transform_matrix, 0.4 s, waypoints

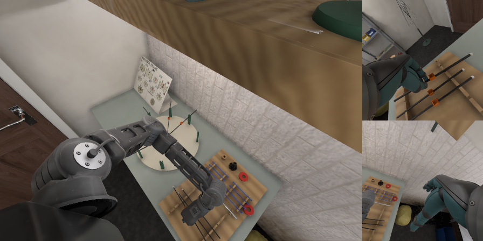R 361 -50 1301, 0 0 -100, 100 0 0, 96, tips 15 -12 123, 21 106 124, 4 106 125, -13 107 122. L 259 132 850, 1 -3 -100, 98 19 0, 0, tips 15 -38 124, 24 -52 125, 6 -53 125, -10 -41 58. Base. Camera 190 70 1640, 25 58 -78, 92 -40 0
right matrix: 0.000 1.000 0.000 0.361 1.000 0.000 0.001 -0.050 0.001 0.000 -1.000 1.301; gripper: 0.096; thumb: 0.015 -0.012 0.123; index: 0.021 0.106 0.124; middle: 0.004 0.106 0.125; ring: -0.013 0.107 0.122
left matrix: -0.186 0.982 0.008 0.259 0.982 0.186 -0.026 0.132 -0.027 0.003 -1.000 0.850; gripper: 0.000; thumb: 0.015 -0.038 0.124; index: 0.024 -0.052 0.125; middle: 0.006 -0.053 0.125; ring: -0.010 -0.041 0.058
base: 0.000 0.000 0.000

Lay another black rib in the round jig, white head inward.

right matrix: 0.000 1.000 -0.001 0.361 1.000 0.000 0.000 -0.049 0.000 -0.001 -1.000 1.301
left matrix: 0.053 0.999 -0.002 0.252 0.993 -0.053 -0.105 0.241 -0.105 0.004 -0.994 0.893; thumb: 0.016 -0.046 0.121; index: 0.022 -0.048 0.123; middle: 0.006 -0.048 0.123; ring: -0.010 -0.042 0.056
